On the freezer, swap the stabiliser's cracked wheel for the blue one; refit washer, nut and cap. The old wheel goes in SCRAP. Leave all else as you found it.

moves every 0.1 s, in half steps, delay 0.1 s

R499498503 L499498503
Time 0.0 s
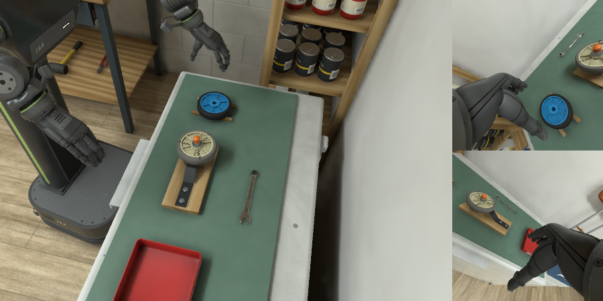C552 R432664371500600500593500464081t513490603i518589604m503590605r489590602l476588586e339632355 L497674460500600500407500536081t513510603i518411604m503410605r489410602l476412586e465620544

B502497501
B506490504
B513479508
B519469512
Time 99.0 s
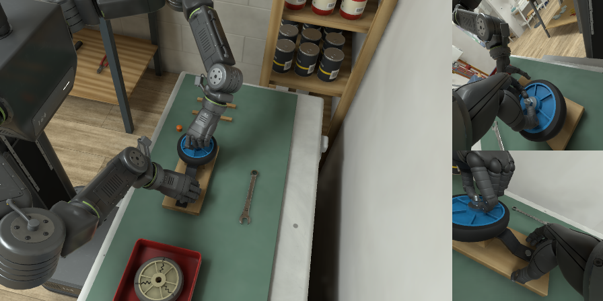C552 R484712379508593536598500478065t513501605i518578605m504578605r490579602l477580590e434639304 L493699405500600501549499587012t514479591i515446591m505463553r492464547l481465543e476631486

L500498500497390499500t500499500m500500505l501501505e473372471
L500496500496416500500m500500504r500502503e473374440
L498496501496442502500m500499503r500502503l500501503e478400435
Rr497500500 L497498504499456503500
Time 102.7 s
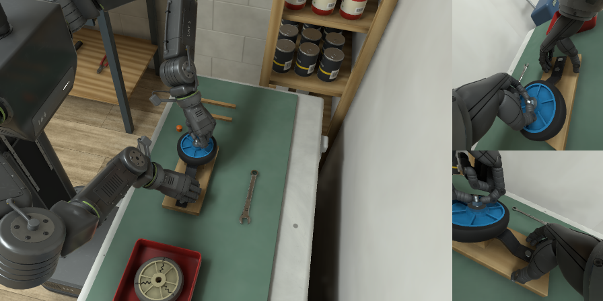C552 R484712380508593536598500478065t513501605i518578605m504578605r489578602l477580590e434639304 L492699406499600503443497582003t514472590i515451592m505463556r492466551l482467546e473619489

L504500498495582498500m500500498r499500498l500500498e502530514
Rr496501501 L504502498497580499500
L502502499498596501500
L499502498499612503500m500499498r500499499l500499499
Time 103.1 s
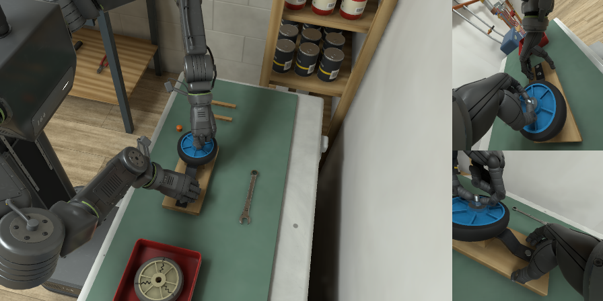C552 R483712380509593536598499478065t513501605i518578605m504578605r489579603l477580590e434639304 L493699406501600502491498600003t515472590i515451592m505463554r491466549l482467544e472621492

Rr496500500 L496502497497628504500
L496502497497638504500e530566428
Rr496500500 L495502498498644505500e531536398
L495502498500642504500e527500381
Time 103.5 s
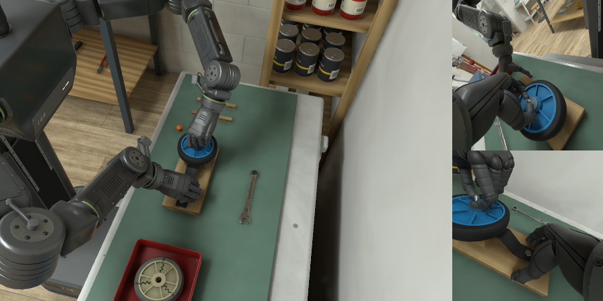C552 R484712380508593536598500478065t513501605i518578605m504578605r489579602l477580590e434639305 L493699405502600501560498580003t515472590i515451592m505462553r492466548l482466543e476637488

L495500498500604504500r500499499l500499499e518486403
Rr496500501 L496500500499558503500
Rr496500501
L498500501501506502500
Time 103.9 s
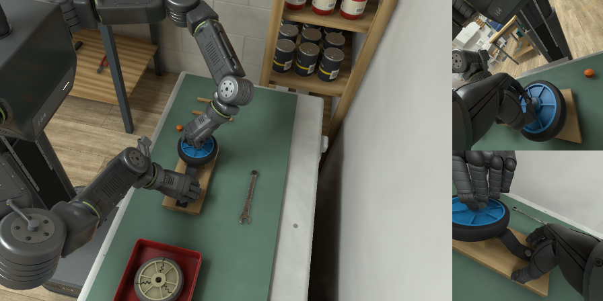C552 R484712380508593536598500478065t513501605i518578605m504578605r490579602l477580590e434639305 L492699405501600499593499536003t515472590i515451592m505462553r492465547l482465542e480636473

hold
hold
Rr496499502
L498500501500498500500t501492497i502509495
L498500501500494500500t500499500i500501500
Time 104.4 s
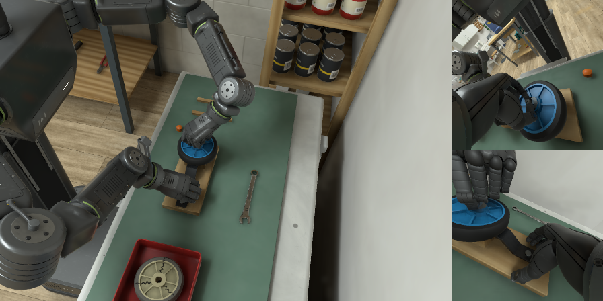C552 R484712380508593536598500478065t513501605i518578605m504578605r490579602l477580590e434639305 L492699405501600500594500535003t515472590i515451592m505462553r492465547l482465542e480636472

L498502501500482500500t500501500i500499500
L500502500500462500500t500502500i499498500e496496529
L502502499500436500500t501503500i500497500
L503500501500408500500t500503500i499497500e486478567
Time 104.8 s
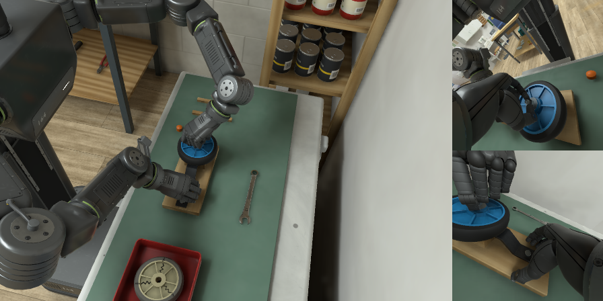C552 R484712379508593536598499478065t513501605i518578605m504578605r490579602l477580590e434639304 L492699405501600500590499543005t515473590i515450592m505462553r492465547l482465542e479636474

L504500503500388500500t500505500i500494500m500501503r500501502l500501501
L502498504498376501500t499502500i499496499m500501506r500501505l500502504e472448576
L501498502498372501500i500497499m500502506r500501504
L501498502497370499500m500500505l500500504e469398524
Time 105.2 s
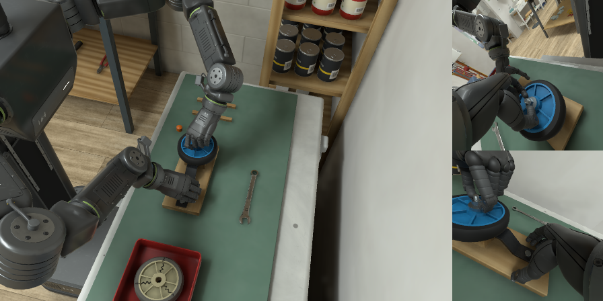C552 R484712380508593536598499478065t513501605i518578605m504578605r489579602l477580590e434639304 L493699406501600502550498586012t515478590i514444592m505463556r492466549l481466544e476631486

Rr496500500 L500498500497386499500m500500504r500500502l501500503
L497496499496414500500l501500503e472374442
L498496501496440502500r500500502l501501502e478400435
Rr497499501 L496496502498456501500i500501500r500500502l500500501e485446460
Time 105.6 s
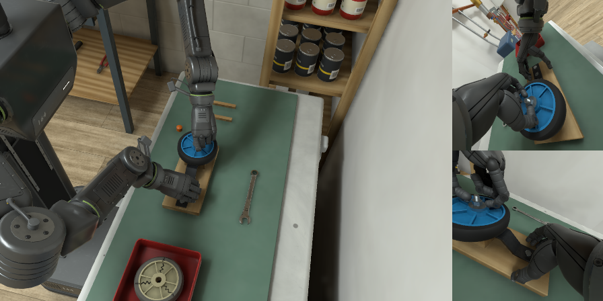C552 R484712380508593536598500478065t513501605i518578605m504578605r489579602l477580590e434639304 L493699406501600502485499599011t514477590i515444592m505464561r492466552l482467548e471612485

L496498502499462503500m500500501l500500501
L497500499498462501500r500500502
L502500499498460501500e513566554
L503500501499442498500e515582550
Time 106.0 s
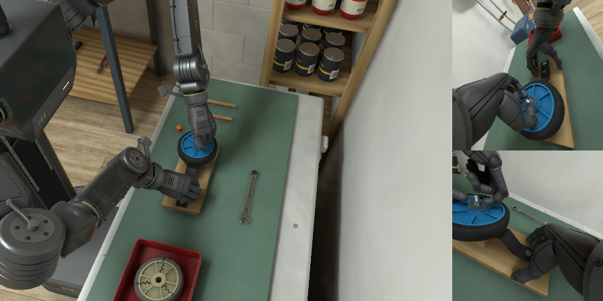C552 R484712380508593536598500478065t513501605i518578605m504578605r490579602l477580590e434639305 L492699406499600501462499592011t514477590i515444592m505464562r492466555l482467550e470608483

L501498502501414497500
Rr496499502 L501498502501388497500
L503496501499376498500e526536452
L500498500499372498500e525504419
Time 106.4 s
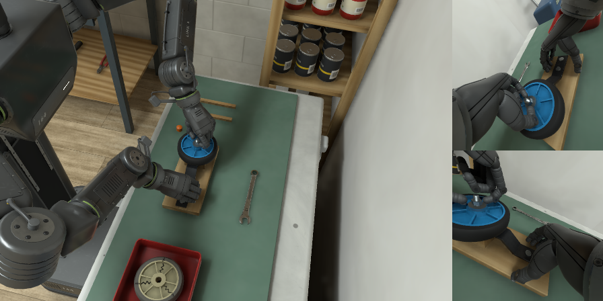C552 R484712380508593536598500478065t513501605i518578605m504578605r489579602l477580590e434639304 L492699407499600502426498567011t514477590i515444592m505464563r492466555l482467550e473620489

L497500499499372498500e515464379
Rr497499501 L496500500501372497500e499430350
L496500500504372498500e484422341
L496498502504396498500e478438371
